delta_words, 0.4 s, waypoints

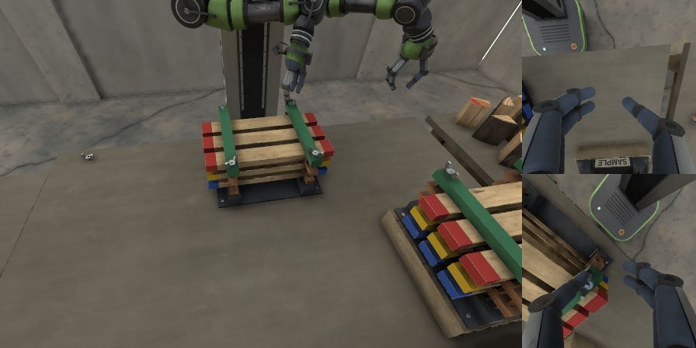R 113 453 762, -1 100 -1, 50 1 87, 45, tips 0 -36 146, 12 26 147, -12 27 147. L 471 424 775, 0 100 0, 100 0 1, 38, tips 0 28 146, 12 -27 146, -12 -27 147. Base. Camera 629, 2 75 66, 100 -3 0

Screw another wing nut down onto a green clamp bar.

R right 5 down 1 away 6 ccw 1 close 19t500533491i500500500m500500500 L away 1 tipaway 0 close 1t500500500i500500501m500500500 B501500500
